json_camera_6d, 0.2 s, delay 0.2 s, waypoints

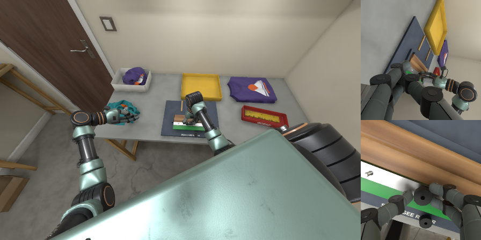R 70 19 809, 0 53 85, 93 -31 20, 23, tips 0 -20 144, 12 20 146, -12 20 145. L -252 -36 667, 69 -17 70, 40 -71 -57, 0, tips 0 -27 138, 12 -24 156, -12 -20 155. Base. Camera 1554, 0 -53 -85
{"right": {"position": [0.070, 0.019, 0.809], "rotation": [-0.372, -0.787, 0.493, 0.928, -0.315, 0.198], "gripper": 0.023, "thumb": [0.000, -0.020, 0.144], "index": [0.012, 0.020, 0.146], "middle": [-0.012, 0.020, 0.145]}, "left": {"position": [-0.252, -0.036, 0.667], "rotation": [-0.600, -0.677, 0.426, 0.399, -0.715, -0.574], "gripper": 0.000, "thumb": [0.000, -0.027, 0.138], "index": [0.012, -0.024, 0.156], "middle": [-0.012, -0.020, 0.155]}, "base": [0.000, 0.000, 0.000]}

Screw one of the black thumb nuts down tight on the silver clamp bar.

{"right": {"position": [0.071, 0.020, 0.808], "rotation": [-0.969, -0.211, 0.131, 0.249, -0.820, 0.516], "gripper": 0.025, "thumb": [0.000, -0.021, 0.145], "index": [0.012, 0.021, 0.146], "middle": [-0.012, 0.022, 0.146]}, "left": {"position": [-0.252, -0.036, 0.667], "rotation": [-0.596, -0.679, 0.428, 0.395, -0.712, -0.580], "gripper": 0.000, "thumb": [0.000, -0.033, 0.133], "index": [0.012, -0.017, 0.154], "middle": [-0.012, -0.015, 0.153]}, "base": [0.000, 0.000, 0.000]}
